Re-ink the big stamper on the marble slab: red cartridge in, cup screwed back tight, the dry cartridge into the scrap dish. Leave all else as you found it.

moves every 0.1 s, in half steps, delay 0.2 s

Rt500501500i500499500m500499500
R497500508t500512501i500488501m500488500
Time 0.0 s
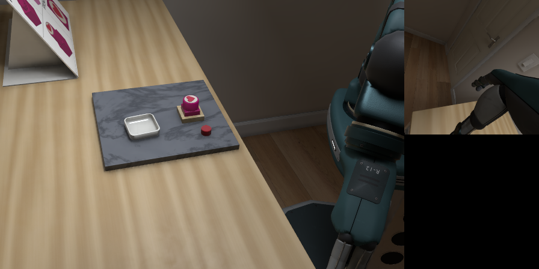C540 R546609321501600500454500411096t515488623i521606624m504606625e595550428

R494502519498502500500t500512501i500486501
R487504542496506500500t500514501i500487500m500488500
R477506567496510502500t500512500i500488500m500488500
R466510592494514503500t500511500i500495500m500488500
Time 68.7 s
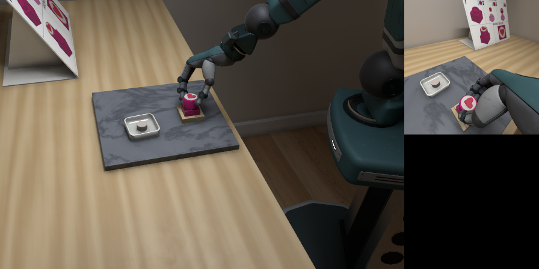C540 R499643453474583450427517566032t516524624i521570625m504570625e605542462

R495500494521472486500t500496500i500505500m500505500
R493498493534450478500
R491496491543430475500m500501500
R493496489548418478500t500498500m500500501
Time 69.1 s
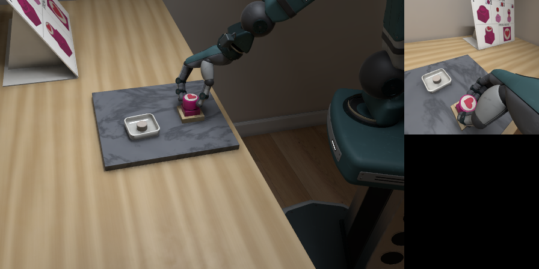C540 R499644453487589456420516557039t516520624i521574625m504574624e601542462

R494496487547414487500t499498500m500501501
R499496488544412495500
R503498488542410501500
R505500487543410507500i500501500
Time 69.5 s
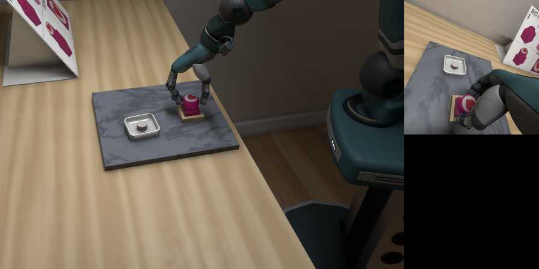C540 R498643452516598492402517507043t516517624i522576625m504575625e595543461

R507500489544412513500
R509502491543416521500
R511504493542422529500
R511504493535438528500
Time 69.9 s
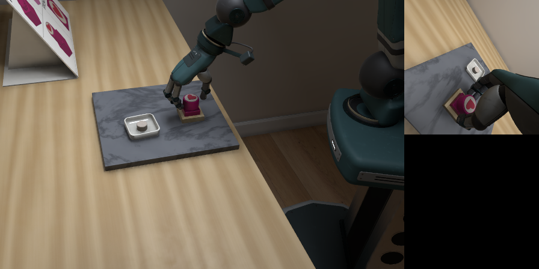C540 R499643452501595531415517451044t515517624i522577625m504576625e598543461

R508502497525460521500
R504502498512480513500
hold
hold
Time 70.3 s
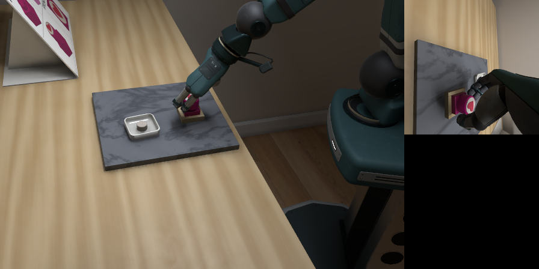C540 R499643451470584546436518425044t515517624i522577625m504576625e603542461

R500500500500500500500
hold
Rt500505500i500495500m500495500
hold
Rt500505500i500495500m500495500
Rt500504500i500496500m500497500
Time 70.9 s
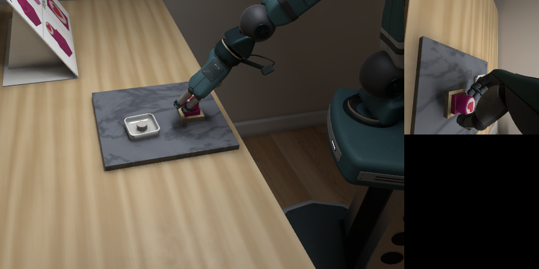C540 R499643451468583546437518424040t515519624i522574625m504573625e603542461

R500500502498504498500i499497500m500499500
R498498502491514491500t501514497i499491498m501496499
R494498503484526482500t502524493i499484496m501493497
R490498503471548475500
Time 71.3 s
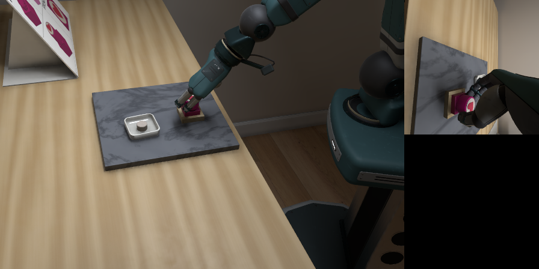C540 R499643451470584545436517425034t515522624i521572626m504571625e602542461

R489498505460570470500i499484496m500491498
R491498509457582475500t501519495i499485496m500492498
R493498511458586481500t501518496i500486497
R495500511456590489500t501517496i500487497m500493499
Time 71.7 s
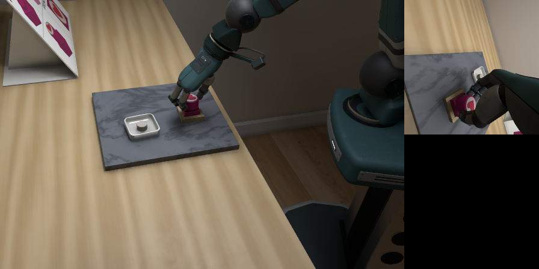C540 R499643451502596530414517452031t515524624i521571625m504570625e596543461

R497502510457590495500t501515496i500489497m500494499
R501502512456590503500t501514497i499491498m500496500
R505504511455588509500t501512497i499493498
R509506509452584518500t501511498i499494499m501497500
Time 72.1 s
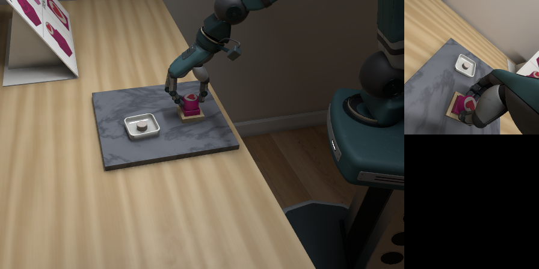C540 R498643452516598491402517509031t515523624i521569625m503569624e596543462

R511506509452578524500
R511506507461560525500
R508506503470540522500t500510498
R504506502483520512500i500494498
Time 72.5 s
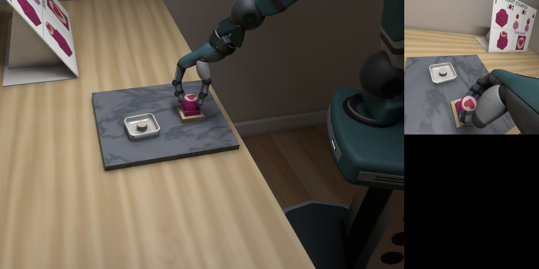C540 R498643453487589456420517558032t515523624i521570626m504570625e603542462

R502504500
hold
Rt500511498
Rt500509498
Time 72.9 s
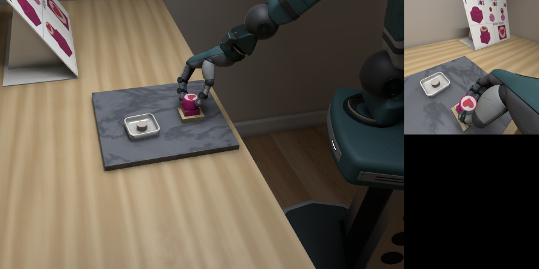C540 R499643453474583450427517566032t515523624i522570625m504570625e604542462

Rt500503500i500498500m500499500
R502502498502496500500t500499500i500501500m500501500
R500502496511486493500t500497500i500503500m500503500
R495500494520472484500t500495500i500505500m500505500
R493498493534450478500t500495500i499506500m500506500
R491494491544430477500t500497500i499504500m500503500
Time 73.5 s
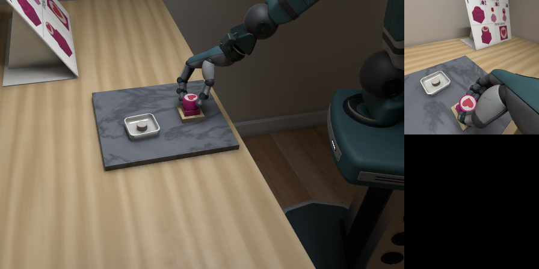C540 R499644453481586453423517562037t516520625i522572625m504572625e603542462

R493496489548418480500
R494496487547414487500
R499498488543412493500
R503500488542412499500
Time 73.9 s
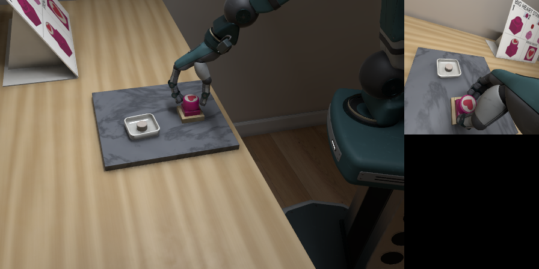C540 R498643452512598482404516522045t515517625i521577625m504576625e596543462

R505500487543410507500
R507500489542412515500
R509500491543416523500
R511502493543422527500
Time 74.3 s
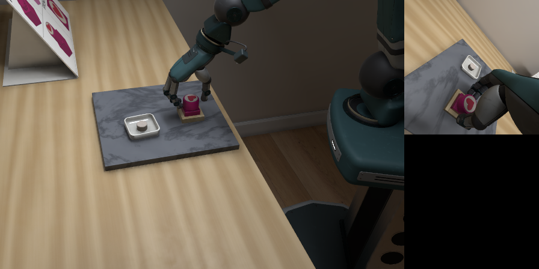C540 R499643452509597522409517463045t515517625i521577625m504576625e596543461

R511504493535438528500
R507504495525460523500
R504502498512480513500
R502500500504494504500
